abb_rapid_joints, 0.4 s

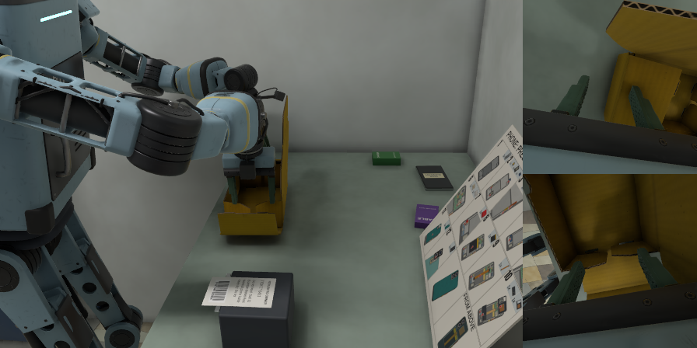R joints 74 9 -92 78 70 -73 -10, 436 31 83, 3 13 -99, 99 -16 0, 76. L joints 42 45 -44 97 55 -76 28, 484 278 98, 26 -18 -95, -14 -98 15, 58. Torso joints 519. Base. Camera 429 -948 577, 3 91 -41, 100 -6 -6
T_ROB_R: MoveAbsJ [74.2,8.6,-91.6,78.1,69.7,-73.3,-9.6], vmax, fine, tool0;
T_ROB_R: g_MoveTo 76.0;
T_ROB_L: MoveAbsJ [41.9,44.7,-43.6,96.7,54.6,-76.5,28.1], vmax, fine, tool0;
T_ROB_L: g_MoveTo 57.9;
Set_torso [518.6];
Set_base [0.0,0.0,0.0];

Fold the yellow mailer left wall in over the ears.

T_ROB_R: MoveAbsJ [73.6,8.3,-92.1,77.1,69.5,-72.8,-10.0], vmax, fine, tool0;
T_ROB_R: g_MoveTo 76.3;
T_ROB_L: MoveAbsJ [36.9,41.8,-43.6,100.5,46.6,-68.2,33.7], vmax, fine, tool0;
T_ROB_L: g_MoveTo 58.1;
Set_torso [517.8];
Set_base [-0.1,0.0,0.0];
